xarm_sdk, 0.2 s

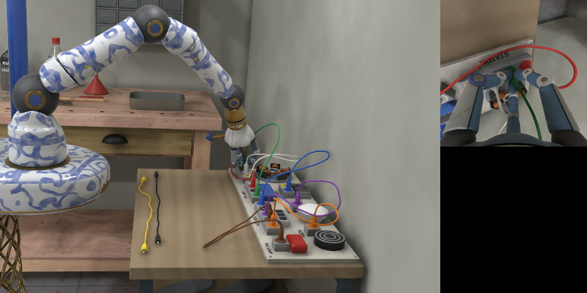R 566 373 54, 17 41 -90, 39 81 44, 6, tips 0 -12 144, 9 5 145, -11 5 145. Base. Camera 666 -1264 562, -10 96 -27, 99 13 6
arm.set_servo_cartesian([566.2, 372.6, 53.9, 153.8, -1.2, 155.1])
arm.set_gripper_position(38)
arm.move_thumb(0.0, -11.7, 143.8)
arm.move_index(8.8, 4.5, 144.7)
arm.move_middle(-10.6, 5.3, 145.0)
base.move(0.0, 0.0, 0.0)

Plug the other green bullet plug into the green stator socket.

arm.set_servo_cartesian([566.2, 372.6, 49.5, 153.8, -1.3, 155.1])
arm.set_gripper_position(54)
arm.move_thumb(0.0, 4.6, 134.0)
arm.move_index(-15.2, -8.5, 126.7)
arm.move_middle(14.1, -8.1, 127.1)
base.move(0.1, 0.0, 0.0)
